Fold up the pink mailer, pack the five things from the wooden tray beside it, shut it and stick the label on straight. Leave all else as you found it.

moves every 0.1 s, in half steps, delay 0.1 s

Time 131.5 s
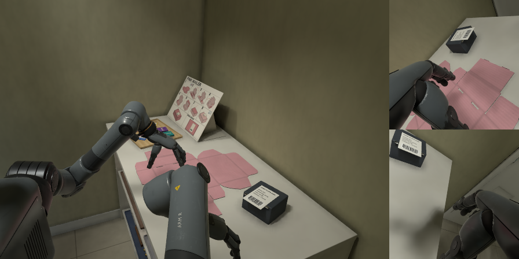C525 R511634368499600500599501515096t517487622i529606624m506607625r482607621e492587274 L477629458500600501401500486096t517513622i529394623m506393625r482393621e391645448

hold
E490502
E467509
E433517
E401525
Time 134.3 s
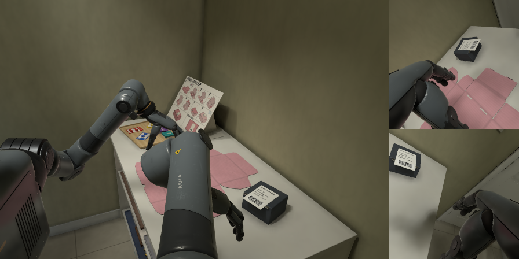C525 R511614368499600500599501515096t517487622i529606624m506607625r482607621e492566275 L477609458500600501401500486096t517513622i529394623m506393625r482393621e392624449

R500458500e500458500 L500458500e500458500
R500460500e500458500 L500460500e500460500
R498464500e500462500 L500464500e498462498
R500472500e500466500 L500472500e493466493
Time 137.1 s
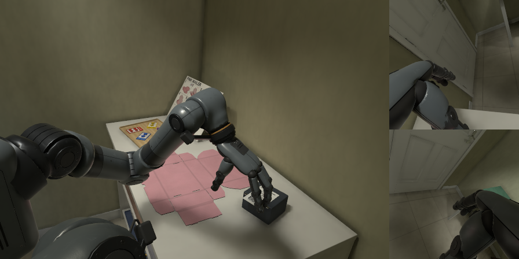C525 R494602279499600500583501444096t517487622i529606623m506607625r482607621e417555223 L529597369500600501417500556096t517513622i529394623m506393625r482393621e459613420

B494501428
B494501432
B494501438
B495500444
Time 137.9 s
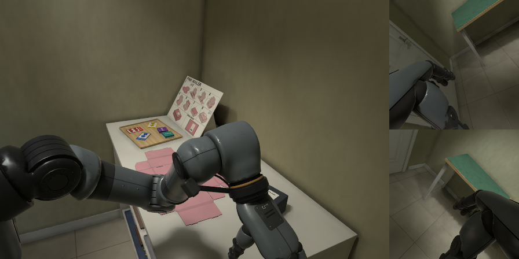C525 R465602248499600501560501420096t517487622i529606623m506607625r482607621e374555221 L528597320500600500441500581096t517513622i529394623m506393625r482393621e480613392

B499500484
R502500501 L500500503 B499500493
B496500499
B490500502
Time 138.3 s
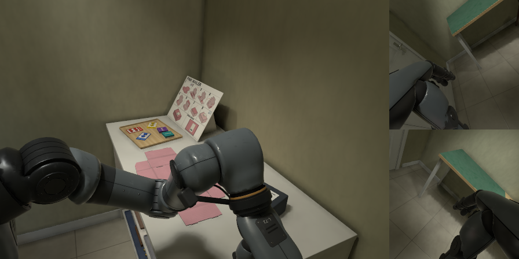C525 R462602246499600501557501418096t517487622i529606623m506607625r482607621e370555222 L527597317500600501443500582096t517513622i529394623m506393625r482393621e481613390

B482500503
L497496505 B473500504
R495496507 B465500505
B458500506
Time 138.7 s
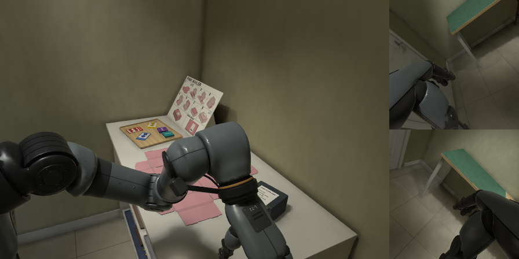C525 R457602256499600501558501418096t517487622i529606623m506607625r482607621e365555231 L521597327500600501443500582096t517513622i529394623m506393625r482393621e474613400

B452500507
B446500508
B441500508
B437499508
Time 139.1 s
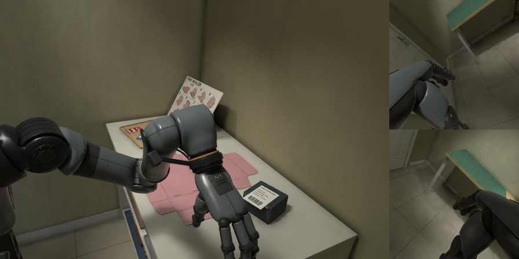C525 R445602277499600501559501420096t517487622i529606623m506607625r482607621e353555250 L508597349500600500441500581096t517513622i529394623m506393625r482393621e460613421

B433499508
B431499508
B430500506
B431500507
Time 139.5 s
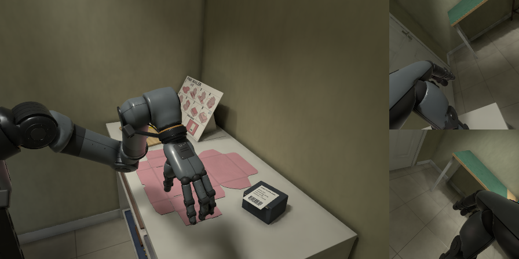C525 R429602304499600500561501421096t517487622i529606623m506607625r482607621e338555274 L490597377500600500439500579096t517513622i529394623m506393625r482393621e440613448

B432500508
B434499509
B437499508
B441500506
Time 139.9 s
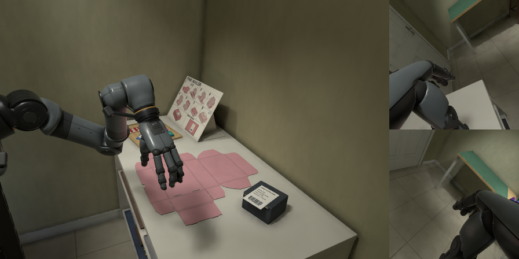C525 R413602329499600500563501423096t517487622i529606623m506607625r482607621e323555297 L473597404501600500437500578096t517513622i529394623m506393625r482393621e421613473

B446500504
B452500505
B458500506
B465500504
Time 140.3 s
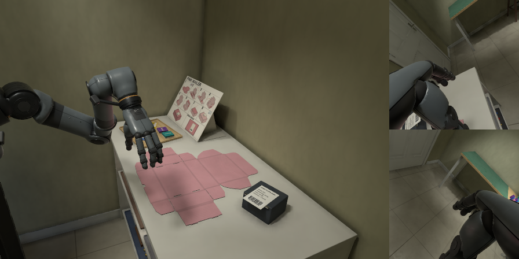C525 R400602347499600500564501423096t517487622i529606623m506607625r482607621e311555314 L459597423501600500436500577096t517513622i529394623m506393625r482393621e406613491

B473500504
B482500502
B490500501
B497500501
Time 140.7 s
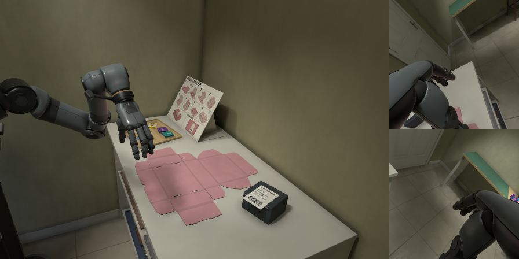C525 R395601355499600500565500424096t517487622i529606623m506607625r482607621e306555321 L453597432501600500435500576096t517513622i529394623m506393625r482393621e400613499

B501500505
B503500513
B504500522
L500500503 B504500531
